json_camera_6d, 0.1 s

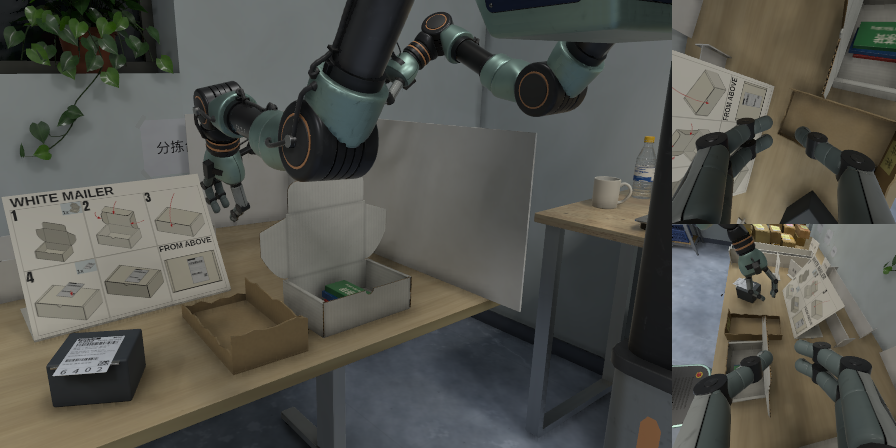R 59 -260 1159, -73 68 -6, -48 -44 76, 23, tips 0 -21 145, 12 20 146, -12 20 146. L -214 -29 1041, -9 72 69, 72 53 -45, 24, tips 0 21 145, 12 -20 147, -12 -20 147. Base. Camera 495, -1 -96 -27
{"right": {"position": [0.059, -0.260, 1.159], "rotation": [-0.493, -0.579, -0.649, -0.477, -0.444, 0.758], "gripper": 0.023, "thumb": [0.000, -0.021, 0.145], "index": [0.012, 0.020, 0.146], "middle": [-0.012, 0.020, 0.146]}, "left": {"position": [-0.214, -0.029, 1.041], "rotation": [0.687, -0.455, 0.566, 0.720, 0.528, -0.450], "gripper": 0.024, "thumb": [0.000, 0.021, 0.145], "index": [0.012, -0.020, 0.147], "middle": [-0.012, -0.020, 0.147]}, "base": [0.000, 0.000, 0.000]}

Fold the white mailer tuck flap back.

{"right": {"position": [0.060, -0.260, 1.163], "rotation": [-0.493, -0.581, -0.648, -0.477, -0.442, 0.760], "gripper": 0.024, "thumb": [0.000, -0.021, 0.145], "index": [0.012, 0.020, 0.146], "middle": [-0.012, 0.020, 0.146]}, "left": {"position": [-0.213, -0.029, 1.044], "rotation": [0.688, -0.452, 0.568, 0.720, 0.528, -0.451], "gripper": 0.024, "thumb": [0.000, 0.020, 0.145], "index": [0.012, -0.020, 0.147], "middle": [-0.012, -0.020, 0.147]}, "base": [0.001, -0.001, 0.000]}
